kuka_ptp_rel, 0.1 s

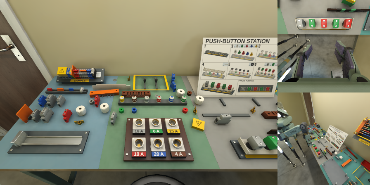R joints 97 112 -71 81 -70 111 -30, 544 -410 206, 0 1 -100, 38 -93 -1, 70. Torso joints 569. Base. Camera 232 31 483, 67 27 -69, 38 -93 0

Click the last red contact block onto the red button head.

END
